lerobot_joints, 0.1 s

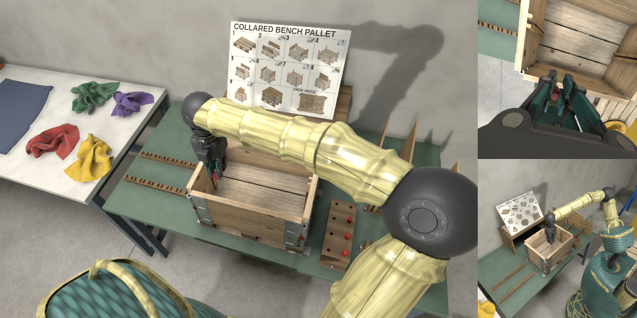R joints 144 15 69 107 -40 -76 71, 523 126 377, 0 0 -100, 8 -100 0, 14. Torso joints 461. Base. Camera 136 -205 1062, 51 33 -79, 41 -90 -11
{"j1.pos": 144.2, "j2.pos": 15.1, "j3.pos": 69.0, "j4.pos": 106.9, "j5.pos": -39.7, "j6.pos": -76.4, "j7.pos": 70.7, "grip.pos": 12, "t1.pos": 460.8, "forward.pos": 0.0, "left.pos": 0.0, "turn_left.pos": 0.0}

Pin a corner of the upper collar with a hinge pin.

{"j1.pos": 144.6, "j2.pos": 10.9, "j3.pos": 70.9, "j4.pos": 105.3, "j5.pos": -37.9, "j6.pos": -75.1, "j7.pos": 73.2, "grip.pos": 9, "t1.pos": 460.0, "forward.pos": 0.1, "left.pos": 0.0, "turn_left.pos": 0.0}
